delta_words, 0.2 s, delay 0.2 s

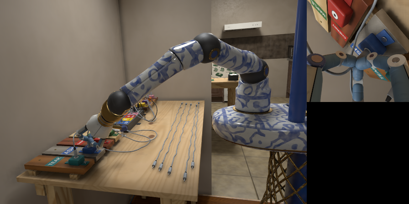R -265 310 755, -60 65 46, -26 39 -88, 1, tips 0 -10 133, 4 2 129, -9 5 133. Base. Camera 395, -1 23 97, 100 6 0

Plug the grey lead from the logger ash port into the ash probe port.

R up 2 away 1 tipaway 0 close 1t500513490i490494491m517490485 B500500500
